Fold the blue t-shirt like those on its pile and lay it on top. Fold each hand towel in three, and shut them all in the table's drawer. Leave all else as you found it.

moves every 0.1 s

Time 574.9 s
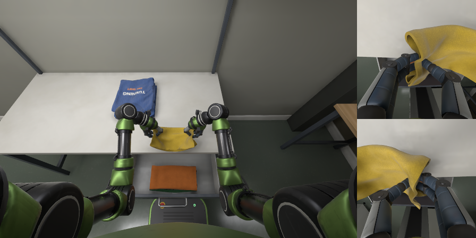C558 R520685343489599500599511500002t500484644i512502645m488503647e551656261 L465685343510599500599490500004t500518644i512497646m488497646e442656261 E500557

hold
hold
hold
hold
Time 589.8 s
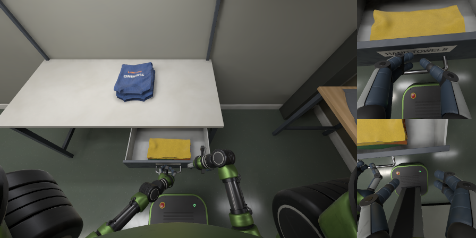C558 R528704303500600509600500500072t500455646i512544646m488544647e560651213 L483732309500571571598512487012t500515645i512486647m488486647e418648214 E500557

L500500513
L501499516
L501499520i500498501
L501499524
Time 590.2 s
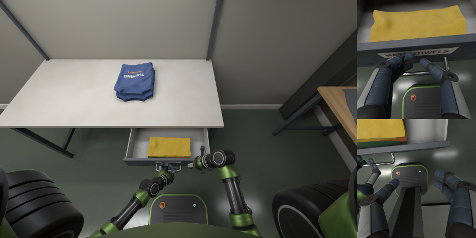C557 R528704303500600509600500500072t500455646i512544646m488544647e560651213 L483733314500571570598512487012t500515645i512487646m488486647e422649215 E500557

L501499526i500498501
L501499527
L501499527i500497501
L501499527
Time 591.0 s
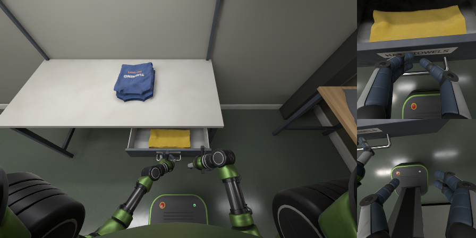C557 R528704303500600509600500500072t500455646i512544646m488544647e560651213 L483733330501571570598512487012t500515645i512486647m488486647e433654222 E500557

L500499528
L500499527
L500499527
L500499527i500496501
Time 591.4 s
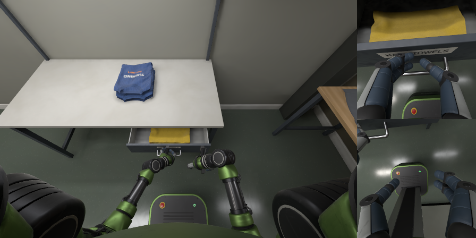C558 R528704303500600509600500500072t500455646i512544646m488544647e560651213 L483733339501571570598512487012t500515645i512487647m488486647e437655228 E500557

L500499527
L500499527
L500499527i500495502
L500499527
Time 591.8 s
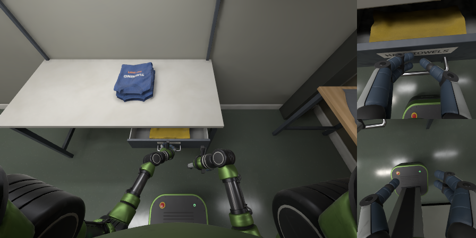C558 R528704303500600509600500500072t500455646i512544646m488544647e560651213 L483733347501571570598512487012t500515645i512486646m488486647e440657235 E500557

L500499527
L500499527i500495502
L500499527i500495502
L500499527
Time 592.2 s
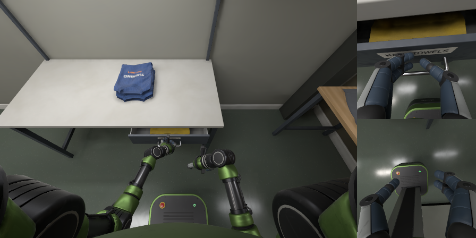C558 R528704303500600509600500500072t500455646i512544646m488544647e559651213 L483733356501571570598512487012t500515645i512486646m488486647e443657242 E500557

L500499527
L500499527
L500499525i500494502
L500499522
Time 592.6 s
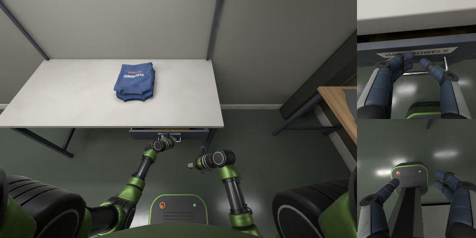C558 R528705303500600509600500500072t500455646i512544646m488544647e559651213 L483733364501571570598512487012t500515645i512486647m488486647e445657250 E500557

L500499517
L499499513
hold
hold
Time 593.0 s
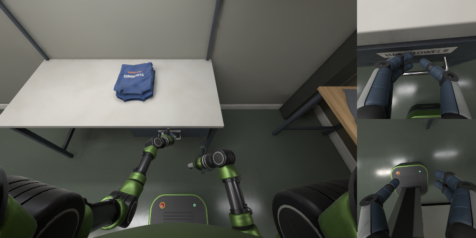C558 R528705303500600508600500500072t500455646i512544646m488544647e559651213 L483733368501571570598512487013t500515645i512485647m488486647e446657254 E500557

L500499502
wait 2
L500499505
L500499508
L500499511i500495501
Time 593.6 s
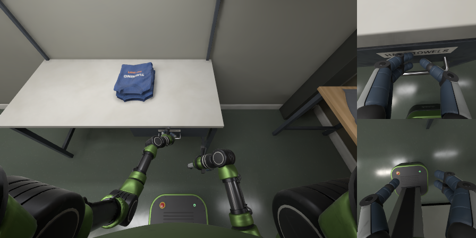C558 R528704303500600509600500500072t500455646i512544646m488544647e559651213 L483733370501571570598512487013t500515645i512485647m488486647e446657256 E500557

L500499510
L500499508
hold
hold
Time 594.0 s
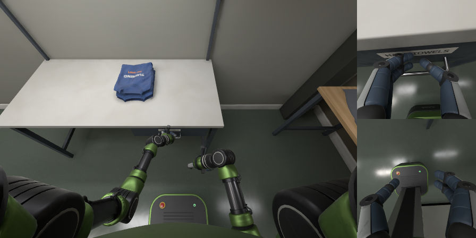C557 R528704303500600509600500500072t500455646i512544646m488544647e560651213 L483733371500571570598512487012t500515645i512486645m488486647e447657258 E500557

Li500495503
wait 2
L500497500501500500500t500509500i500484503m500491500
L500495492t500518500i500473502m500482500
L498491480t500524500i500465501m500476500
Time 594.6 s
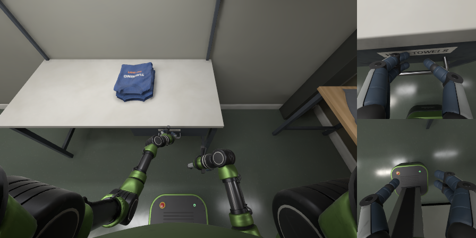C558 R528705303500600508600500500072t500455646i512544646m488544647e559651213 L483732370500571571598512488038t500528646i512471648m488474647e446657256 E500557

L497489469t500526500i500457497m500474500
L495487462497499499500i500478498
L494484461494498499500i500497499
L492482462491498499500i500508501
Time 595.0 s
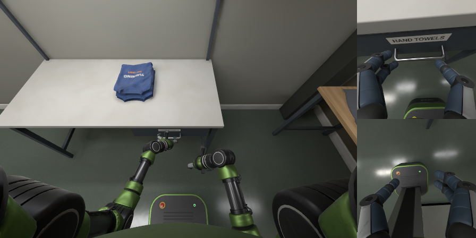C558 R528704303500600509600500500072t500455646i512544646m488544647e560651213 L481727358500574568599511488082t500549646i512445646m488453647e443657244 E500557

L491481464488497499500t500501500i500508501
L490481464488497498500
L490481464488497498500
L490482464488497498500
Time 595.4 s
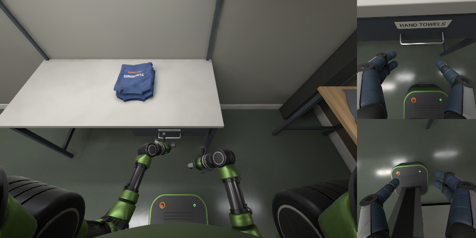C558 R528705303500600508600500500072t500455646i512544646m488544647e559651213 L478721345500582557599507490080t500549646i512451647m488453647e441656234 E500557

L490481464488497499500i500501500
L490481464488497499500
L490481464488497499500
L490482465488497498500
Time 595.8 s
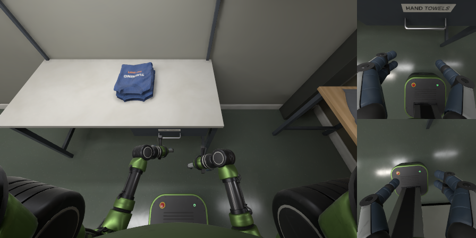C558 R528705303500600508600500500072t500455646i512544646m488544647e560651213 L474715333499589545600505493080t500549646i512452647m488453647e440655226 E500557

L490482465488497498500
L490482465488498498500
L490482465488498499500
L492485470490498499500
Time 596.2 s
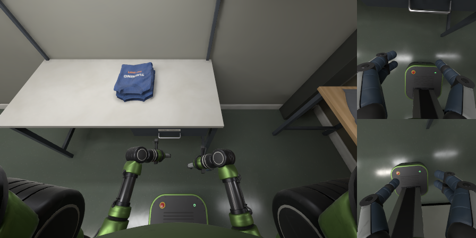C558 R528705303500600509600500500072t500455646i512544646m488544647e560651213 L471709321500595532600502495080t500549646i512452647m488453647e439653219 E500557

L494488477492498499500
L497493486
L498496493497499500500
hold
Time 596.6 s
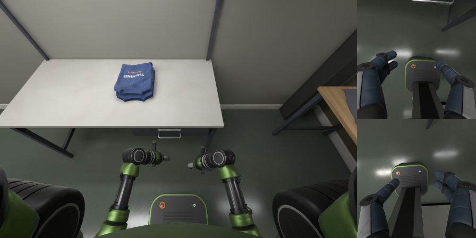C558 R528704303500600509600500500072t500455646i512544646m488544647e560651213 L470707316500596527600501496080t500549646i512452647m488453647e440652216 E500557

hold
hold
hold
hold
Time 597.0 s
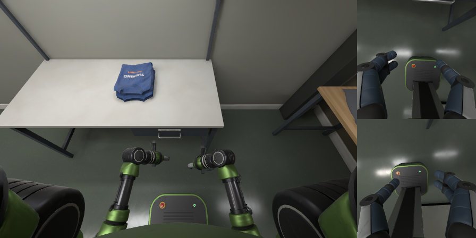C558 R528704303500600509600500500072t500455646i512544646m488544647e560651213 L469707316500596526600501497080t500549646i512452647m488453647e440652217 E500557

hold
hold
hold
hold
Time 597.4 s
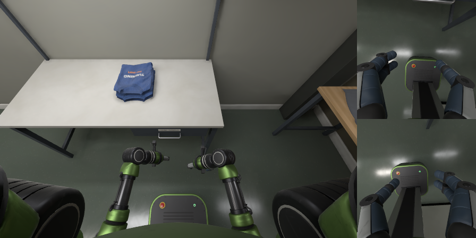C558 R528704303500600509600500500072t500455646i512544646m488544647e560651213 L470707316500596526600501497080t500549646i512452647m488453647e440652217 E500557

done
